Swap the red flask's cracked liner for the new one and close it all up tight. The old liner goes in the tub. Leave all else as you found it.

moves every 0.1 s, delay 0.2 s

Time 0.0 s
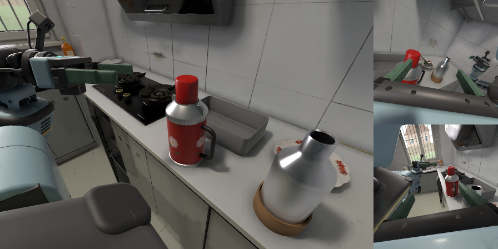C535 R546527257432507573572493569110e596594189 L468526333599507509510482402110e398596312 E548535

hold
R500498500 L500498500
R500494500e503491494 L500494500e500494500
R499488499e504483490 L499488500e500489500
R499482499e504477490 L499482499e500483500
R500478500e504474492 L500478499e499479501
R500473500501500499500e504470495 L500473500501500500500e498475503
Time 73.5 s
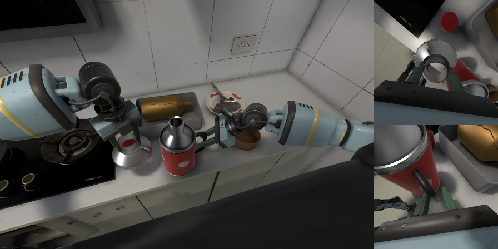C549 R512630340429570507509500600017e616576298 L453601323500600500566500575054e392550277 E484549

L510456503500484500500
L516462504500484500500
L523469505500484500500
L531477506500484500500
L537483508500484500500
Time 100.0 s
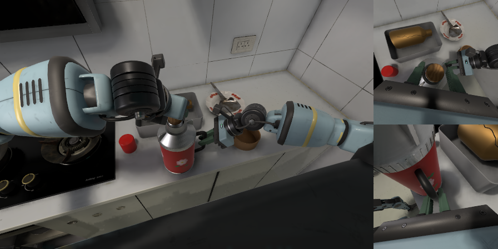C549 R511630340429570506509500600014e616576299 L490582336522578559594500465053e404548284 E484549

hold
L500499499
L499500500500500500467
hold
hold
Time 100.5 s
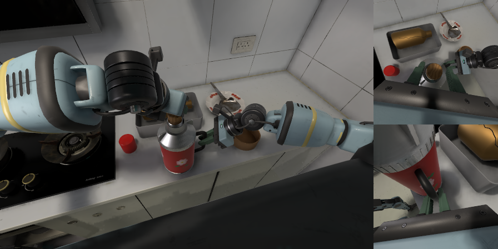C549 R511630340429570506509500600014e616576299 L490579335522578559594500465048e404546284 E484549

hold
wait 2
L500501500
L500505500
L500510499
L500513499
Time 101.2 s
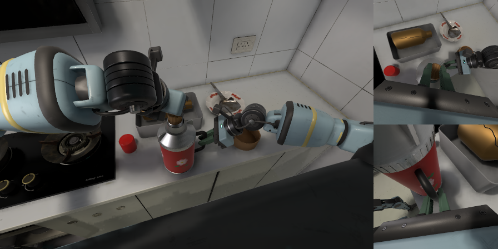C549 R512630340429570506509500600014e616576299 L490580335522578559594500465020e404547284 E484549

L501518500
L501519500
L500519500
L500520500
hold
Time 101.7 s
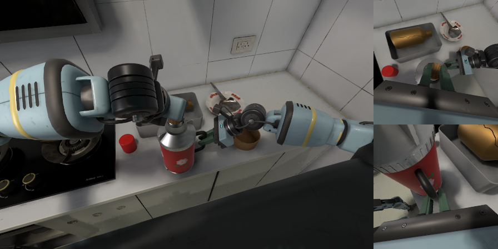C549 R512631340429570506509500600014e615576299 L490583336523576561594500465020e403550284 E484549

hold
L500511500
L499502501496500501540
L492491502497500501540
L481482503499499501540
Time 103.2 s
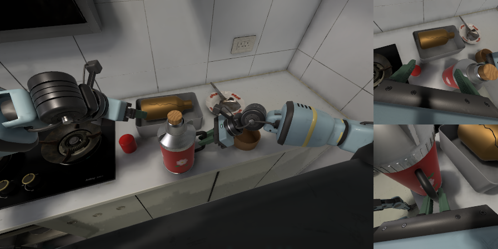C549 R512630340429570506509500600014e616576299 L451593341520574564596500471096e376557261 E484549

L479550502502498499500e494524483
L479551502502498499500e496524485
L479548502502498499500e498523486
L481546501502498500500e500521487
L485534501
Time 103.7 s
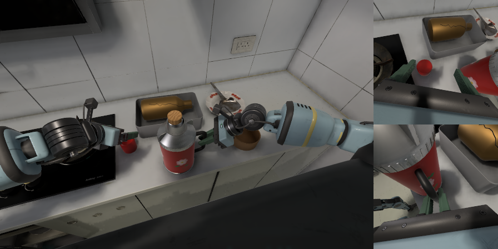C549 R512630339429570506509500600014e616576298 L439620342519572567596500474096e373570252 E484549

L491522500
L496511500500499499500
L499504500
hold
hold
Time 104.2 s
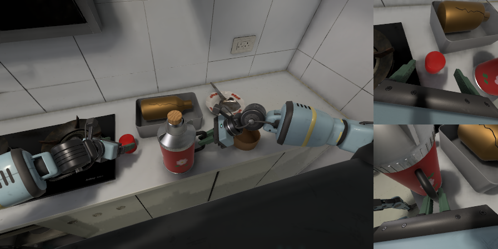C549 R511630340429570506509500600014e615576299 L433634342518570569597500476096e373575249 E484549

hold
L501505504
L502511509
L503517514
L504521517
L504524518
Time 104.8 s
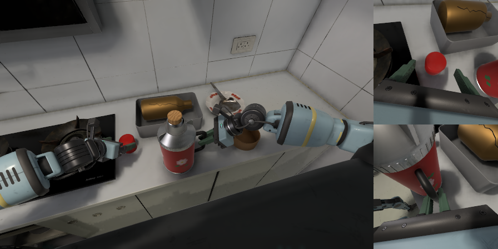C549 R511630340429570506509500600014e616576299 L433638346518570569597499476096e376577252 E484549

L504523517
L503518514e513507512
L502512510e509503509
L501506505
L500502501
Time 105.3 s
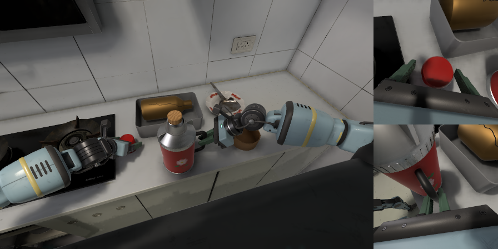C549 R512630340429570506509501600014e616576299 L435648354518571569597500476096e384582258 E484549

hold
L500500500500500500460
L500500500500500500460
L500500500500500500460
L500500500500500500460
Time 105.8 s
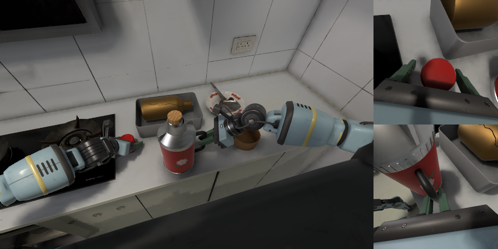C549 R512630340429570506509500600014e616576299 L435649355518571569597500476081e384582258 E484549

L500500500500500500460
L500500500500500500490
L500500500500500500490
L500500500500500500490
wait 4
L500493500
L500484500
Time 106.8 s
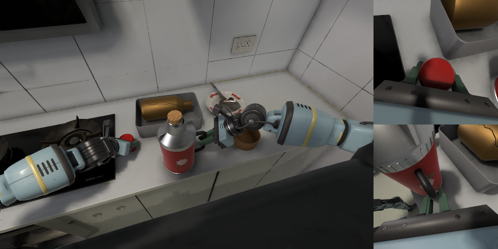C549 R512630340429570506509500600014e616576299 L435649355518571569597500476062e384582258 E484549

L500472500
L500463500
L500459500e489476502
L503459499e491476503
L508459497500501501500e494479504
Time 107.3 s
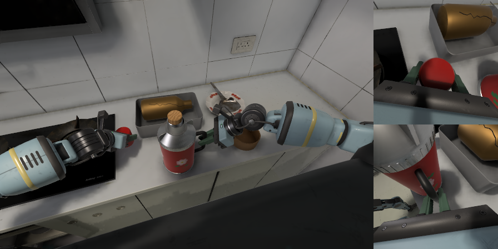C549 R512630340429570506509500600014e616576299 L436631355517570569597500476062e380574258 E484549

L515459495e497481505
L520459494500502500500
L523459493
L524460492499502500500
L525460492500502500500
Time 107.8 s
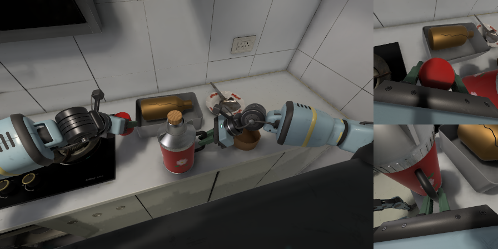C549 R511630340429570506509500600014e616576299 L444610352519570569596500474062e378564261 E484549

L524463490500502500500e505481511
L524468486e505482510
L525473481500502500500e506486509
L526477478500502500500
L527482474500502500500
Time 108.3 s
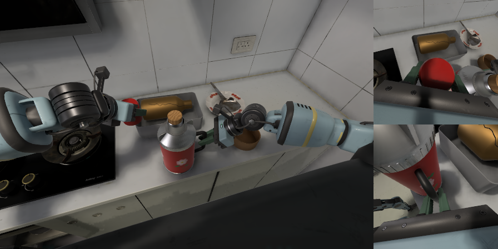C549 R512630340429570506509500600014e616576299 L458591345521570568596500470062e381555267 E484549

L527486470500502500500
L527492466
L528495463500502500500e512496511
L527496463e514495512
L525497465499502500500
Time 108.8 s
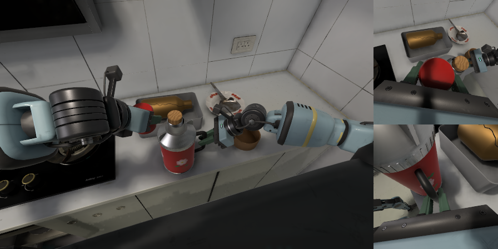C549 R512630340429570506509500600014e616576298 L474584328523570567594500467062e386553272 E484549

L520498473
L513499483
L506499492
hold
hold
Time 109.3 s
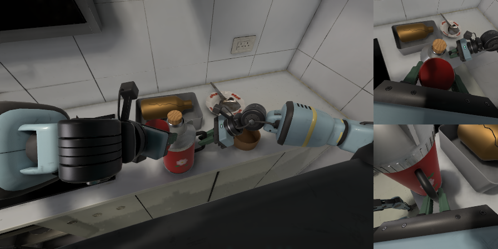C549 R511630340429570506509500600014e616576299 L483583315525571566594500466062e393552277 E484549

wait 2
L502496505
L504493512
L508489520
L510487526
L511491529e513491508
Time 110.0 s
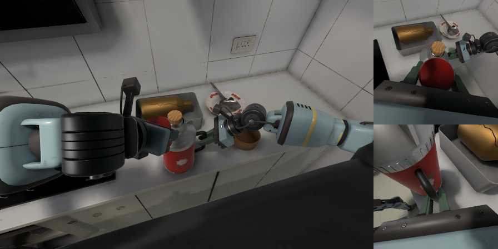C549 R512630340429570506509500600014e616576299 L484581319525571566594500466062e395551279 E484549

L512496530
L512500531501500500500
L511503529
L506508518504500498500
L502513506508500497500
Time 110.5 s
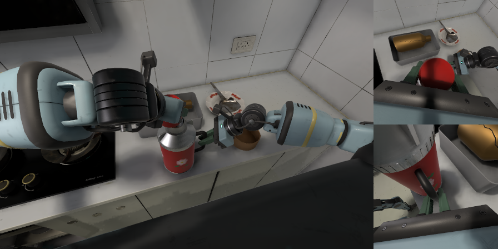C549 R511630340429570506509500600014e616576299 L490578336524571566594500466062e403549283 E484549

L499514499508500497500
L499511497507500497500
L501509497505500498500
L502508498504500498500
L501507499
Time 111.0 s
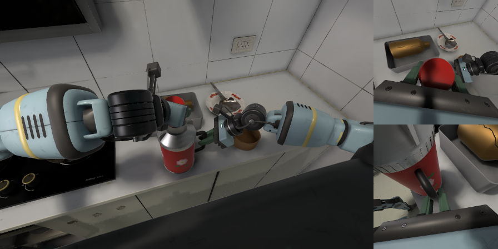C549 R512630340429570506509500600014e616576299 L491584338527561574594500466062e401557281 E484549

L500505500501500500500
L498502502
L497501503
L499501503499500500500
L502501503498500501500
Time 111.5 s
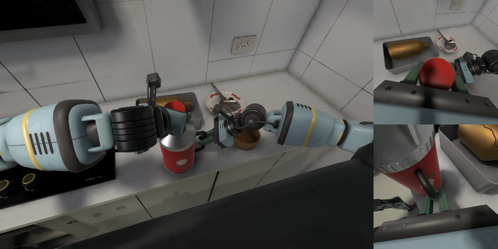C549 R511630340429570506509500600014e616576299 L491587338528558576594500466062e400559281 E484549

L502501503494500503500e506489505
L501501502492500503500
L501503501492500503500
L500506500493500503500
R500500500 L500509500
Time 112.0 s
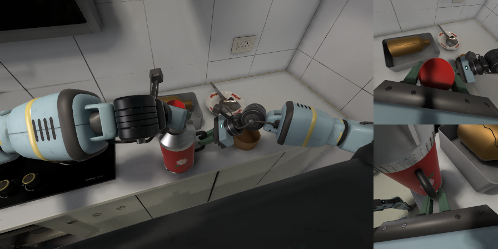C549 R511630340429570506509500600014e616576299 L492588340526567570594500465062e403556283 E484549

L500511500
L500511500
L500510500
L499506500
L500502499
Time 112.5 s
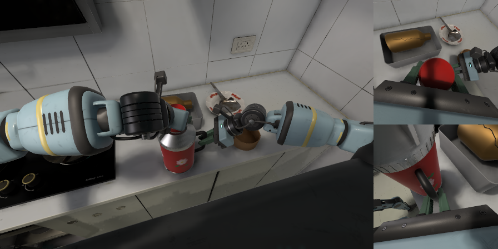C549 R512630340429570506509500600014e616576299 L492593340524570567594500465062e404558283 E484549

L500501499
hold
R500500500501500500520 L500501500500500500520
hold
hold
hold
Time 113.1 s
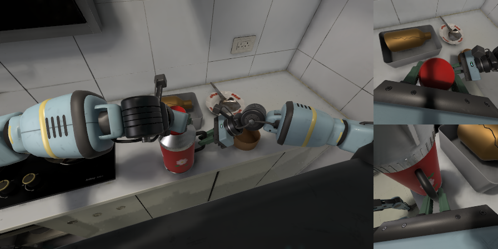C549 R511630340429570507509500600028e616576299 L492594340525570567594500466071e404559283 E484549

R501499500 L500499499
R505495500 L499494497
R510490499 L497487494
R517482498 L495478489e493484499
R524476497 L494472484
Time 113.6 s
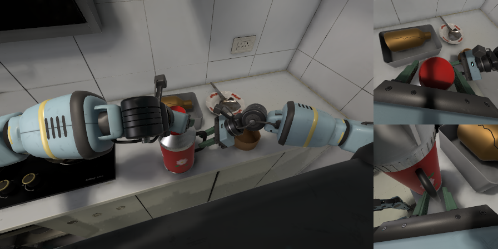C549 R513629340429570507509500600034e618574297 L491593339525570567594500466082e403557282 E484549

R528470497 L492472478
R527469497 L489477473
R522473498 L487483468
R515480499 L487489466
R508490499 L490494473
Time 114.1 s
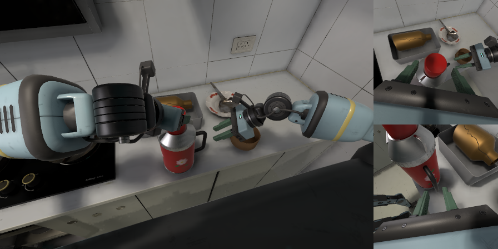C549 R527613338429570507509499600034e628564290 L486578325525570567594500466082e397549280 E484549

R502497500 L493496483e493493496
R500500500499500500500 L497499493499500501500e497494498
Le500498500
hold
hold
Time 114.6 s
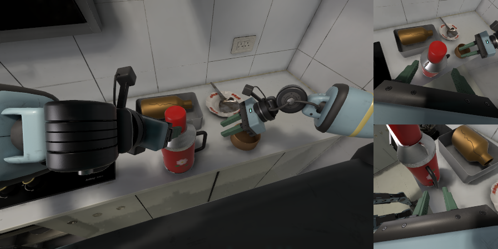C549 R529610338429570507509500600034e629562289 L483576317524570567594500466082e393547278 E484549

L500499500
hold
hold
hold
hold
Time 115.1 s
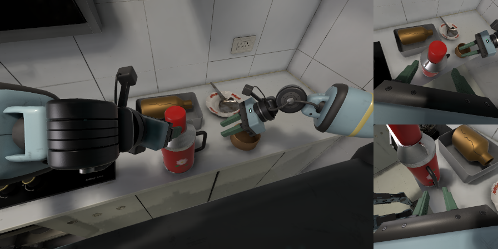C549 R529610338429570507509500600034e629562289 L483576317524571566594500466082e393547278 E484549

hold
hold
hold
hold
hold
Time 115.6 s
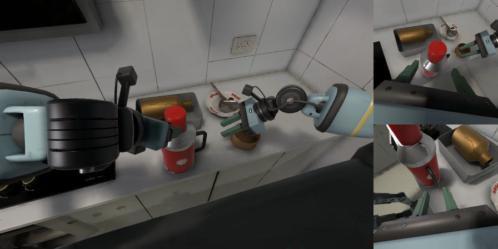C549 R529611338429570507509500600034e629562289 L483576317524571566594500466082e393547278 E484549

done
